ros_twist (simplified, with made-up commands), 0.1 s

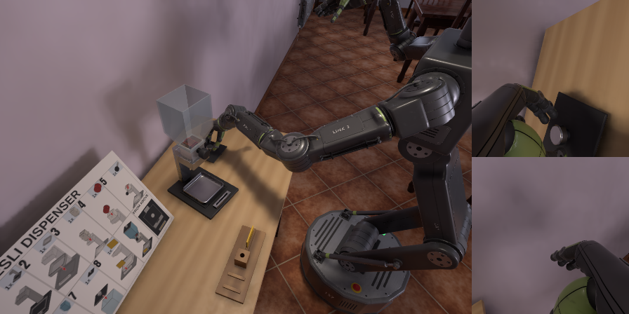R 528 -231 435, 43 65 -63, 86 -51 6, 96, tips 15 -12 123, 21 106 124, 4 106 125, -13 107 122, -28 104 102. L 657 348 44, 11 36 -93, -96 29 0, 40, tips 15 -20 124, 24 -75 125, 7 -76 125, -10 -40 65, -21 -39 59. Base. Camera 28 910 762, 48 -55 -69, -76 -65 -1

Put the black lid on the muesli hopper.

right_twist: {linear: {x: 0.000, y: 0.000, z: 0.000}, angular: {x: 0.00, y: 0.00, z: 0.00}}
right_gripper: {position: 0.096}
right_thumb: {thumb_x: 0.000, thumb_y: 0.000, thumb_z: 0.000}
right_index: {index_x: 0.000, index_y: 0.000, index_z: 0.000}
right_middle: {middle_x: 0.000, middle_y: 0.000, middle_z: 0.000}
right_ring: {ring_x: 0.000, ring_y: 0.000, ring_z: 0.000}
right_little: {little_x: 0.000, little_y: 0.000, little_z: 0.000}
left_twist: {linear: {x: 0.005, y: 0.013, z: -0.038}, angular: {x: 0.00, y: 0.00, z: 0.00}}
left_gripper: {position: 0.044}
left_thumb: {thumb_x: 0.000, thumb_y: 0.000, thumb_z: 0.000}
left_index: {index_x: 0.000, index_y: 0.000, index_z: 0.000}
left_middle: {middle_x: 0.000, middle_y: 0.000, middle_z: 0.000}
left_ring: {ring_x: 0.000, ring_y: 0.000, ring_z: 0.000}
left_little: {little_x: 0.000, little_y: 0.000, little_z: 0.000}
cmd_vel: {linear: {x: 0.000, y: 0.000}, angular: {z: 0.00}}
